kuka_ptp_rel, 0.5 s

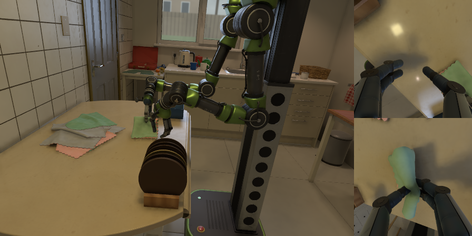R joints -1 10 86 62 -93 95, 525 -63 854, 0 37 -93, 2 -93 -37, 0, tips 0 -10 145, 12 7 147, -12 8 146. L joints 6 -18 128 31 -73 140, 418 188 901, 10 -8 -99, 81 -57 13, 40, tips 0 29 146, 12 -28 146, -12 -28 146. Torso joints 656. Base. Camera 305 1119 1342, 3 -93 -36, -100 -6 6

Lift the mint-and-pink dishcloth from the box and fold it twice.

R: PTP_REL {A1 4.71, A2 0.74, A3 -6.52, A4 4.22, A5 -1.76, A6 -6.98}
R: GRIP(0.0)
